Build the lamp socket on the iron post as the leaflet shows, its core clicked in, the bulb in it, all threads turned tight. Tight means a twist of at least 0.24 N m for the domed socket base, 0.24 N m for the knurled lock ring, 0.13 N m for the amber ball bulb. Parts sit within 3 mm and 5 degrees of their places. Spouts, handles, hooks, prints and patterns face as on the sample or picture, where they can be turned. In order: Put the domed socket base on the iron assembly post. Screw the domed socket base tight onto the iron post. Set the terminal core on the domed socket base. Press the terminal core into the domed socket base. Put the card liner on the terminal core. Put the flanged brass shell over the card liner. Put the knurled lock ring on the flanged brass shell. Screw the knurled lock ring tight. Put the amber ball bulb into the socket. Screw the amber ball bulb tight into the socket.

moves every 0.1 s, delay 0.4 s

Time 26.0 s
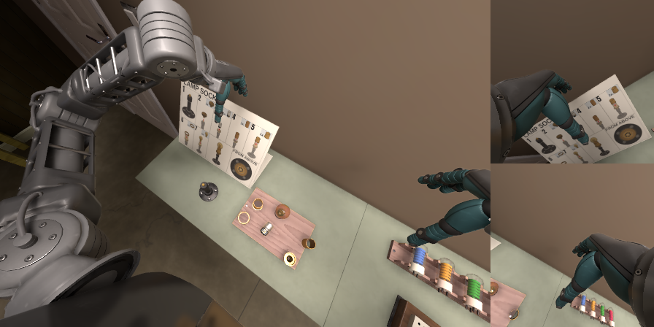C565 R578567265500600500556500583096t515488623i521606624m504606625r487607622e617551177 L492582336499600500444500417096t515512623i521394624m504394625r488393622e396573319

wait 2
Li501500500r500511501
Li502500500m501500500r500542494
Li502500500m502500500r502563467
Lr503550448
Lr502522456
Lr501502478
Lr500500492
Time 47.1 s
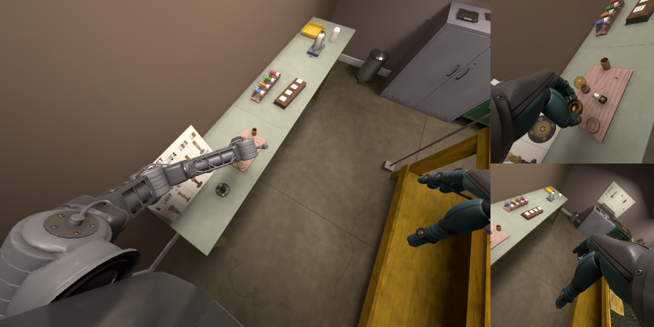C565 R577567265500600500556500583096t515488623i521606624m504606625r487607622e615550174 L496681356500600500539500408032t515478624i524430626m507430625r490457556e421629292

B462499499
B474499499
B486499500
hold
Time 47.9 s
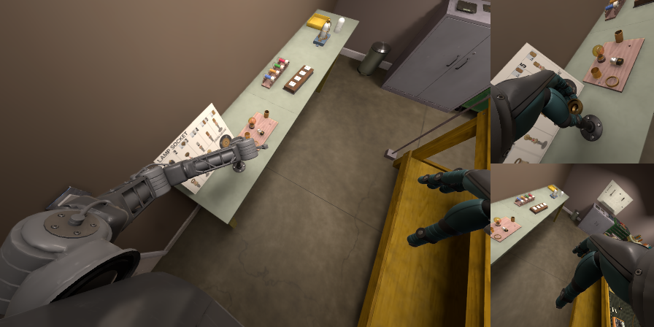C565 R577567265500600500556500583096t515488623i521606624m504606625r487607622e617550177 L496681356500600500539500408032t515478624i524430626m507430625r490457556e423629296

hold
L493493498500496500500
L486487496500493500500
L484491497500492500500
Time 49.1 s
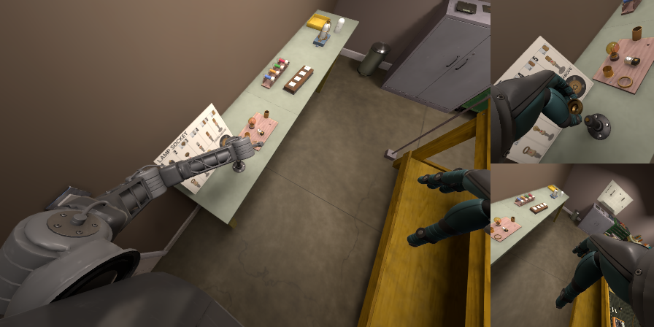C565 R578567265500600500556500583096t515488623i521606624m504606625r487607622e617551177 L490679354501600500550500413032t516478624i524430626m507430625r490457556e419629294

L503503494502500500500
L506506489503500499500
L505510489
L502511496
L500508500
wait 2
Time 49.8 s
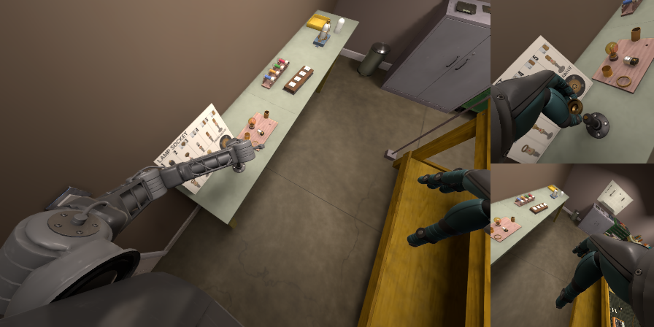C565 R578567265500600500556500583096t515488623i521606624m504606625r487607622e617550177 L492680351501600502550501413032t516478624i524430626m507430625r490457556e420631292

L500500500
hold
hold
hold
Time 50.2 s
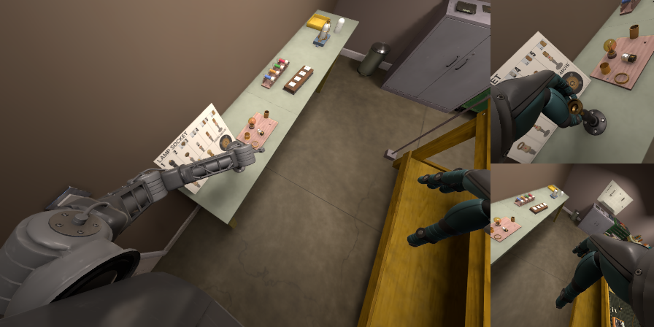C565 R577567265500600500556500583096t515488623i521606624m504606625r487607622e617550177 L492683351501600502550501413032t516478624i524430626m507430625r490457556e420631292

hold
L501503500
L501507499501500500500
L501509499
L500508500
L500506501
L499504500
L499504500
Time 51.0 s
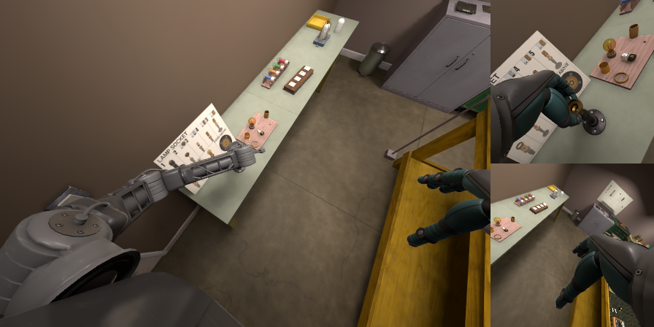C565 R578567265500600500556500583096t515488623i521606624m504606625r487607622e617551177 L492685351501600503549502413032t516478624i524430626m507430625r490457556e420632291

L499504501
L500504501
L500504500
hold
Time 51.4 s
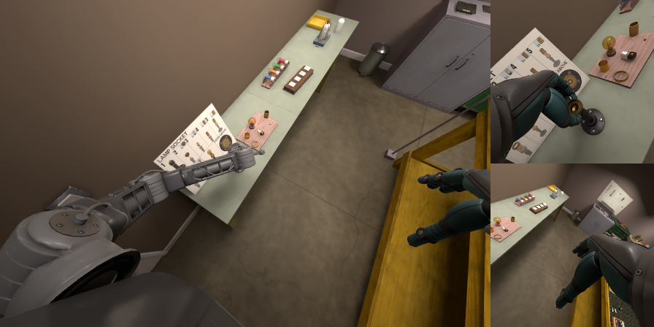C565 R578567265500600500556500583096t515488623i521606624m504606625r487607622e617551177 L492687351501600503549502413032t516478624i524430626m507430625r490457556e421632291

hold
hold
L501500501499520500500e480491507
L501500502498540501500
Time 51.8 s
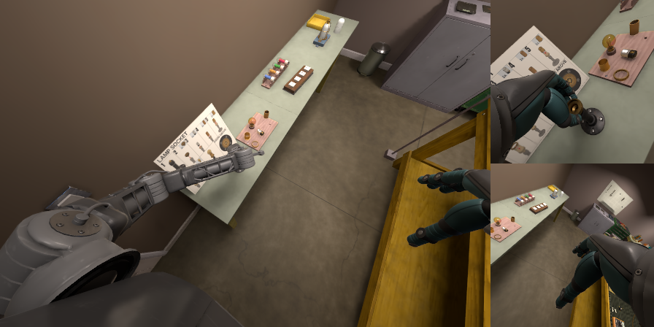C565 R578567265500600500556500583096t515488623i521606624m504606625r487607622e617551177 L492689351501600503550502413032t516478624i524430626m507430625r490457556e421632290

L501499502498549501500
L502499502499549501500
L502499501500550500500e465468516
L503498501500550500500
